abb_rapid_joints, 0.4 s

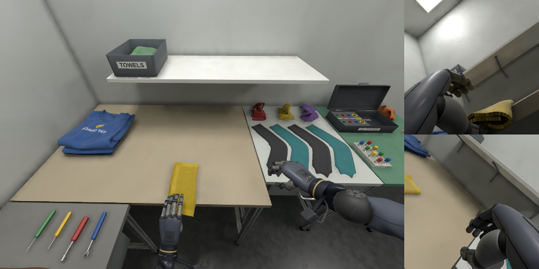R joints 11 88 -46 133 -9 -23 84, 439 -266 162, 38 17 -91, 83 38 42, 26, tips 15 26 125, 21 67 125, 4 67 125, -13 68 121, -28 70 109. L joints -9 24 -56 88 -123 -68 132, 400 86 33, 96 -9 -27, -27 3 -96, 68, tips 15 -5 125, 21 -87 125, 4 -88 125, -12 -88 121, -28 -88 109. Torso joints 748. Base. Head 0 43. Camera 133 0 665, 73 0 -68, 0 -100 0
T_ROB_R: MoveAbsJ [11.1,88.3,-46.0,132.9,-9.3,-22.7,83.7], vmax, fine, tool0;
T_ROB_R: g_MoveTo 26.2;
T_ROB_R: Set_thumb [15.1,26.0,124.5];
T_ROB_R: Set_index [21.2,67.1,125.2];
T_ROB_R: Set_middle [4.0,67.3,125.2];
T_ROB_R: Set_ring [-12.7,67.9,121.4];
T_ROB_R: Set_little [-27.6,69.8,109.1];
T_ROB_L: MoveAbsJ [-8.6,23.8,-55.7,88.0,-122.9,-68.3,131.7], vmax, fine, tool0;
T_ROB_L: g_MoveTo 67.6;
T_ROB_L: Set_thumb [15.0,-4.9,124.6];
T_ROB_L: Set_index [21.0,-87.4,125.2];
T_ROB_L: Set_middle [4.3,-87.6,125.1];
T_ROB_L: Set_ring [-12.5,-88.4,121.2];
T_ROB_L: Set_little [-27.7,-87.6,108.8];
Set_torso [747.9];
Set_base [0.0,0.0,0.0];
Set_head [-0.1,42.9];

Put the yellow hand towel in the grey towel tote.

T_ROB_R: MoveAbsJ [11.1,88.3,-46.0,132.8,-9.4,-22.7,83.7], vmax, fine, tool0;
T_ROB_R: g_MoveTo 26.6;
T_ROB_R: Set_thumb [15.4,26.1,124.4];
T_ROB_R: Set_index [20.6,67.8,125.0];
T_ROB_R: Set_ring [-12.8,67.9,121.4];
T_ROB_R: Set_little [-27.9,69.6,109.5];
T_ROB_L: MoveAbsJ [-8.7,23.3,-55.6,86.5,-123.6,-68.8,132.7], vmax, fine, tool0;
T_ROB_L: g_MoveTo 54.0;
T_ROB_L: Set_thumb [15.0,-10.4,124.6];
T_ROB_L: Set_index [21.0,-79.7,125.1];
T_ROB_L: Set_middle [4.3,-79.6,125.1];
T_ROB_L: Set_ring [-12.5,-79.9,121.2];
T_ROB_L: Set_little [-27.7,-77.6,109.1];
Set_base [0.2,0.0,0.0];
Set_head [0.1,43.0];
